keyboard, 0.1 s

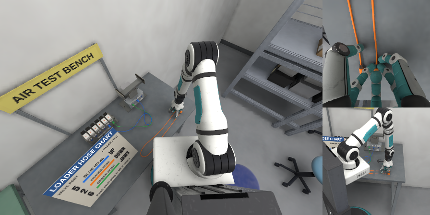R 130 940 490, 0 100 0, 7 0 100, 44, tips 0 -59 146, 21 -7 147, 7 8 149, 12 -17 93, -8 -4 148. Base. Camera 1797, 0 88 48, 100 0 0

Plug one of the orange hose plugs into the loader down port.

> r2 x15
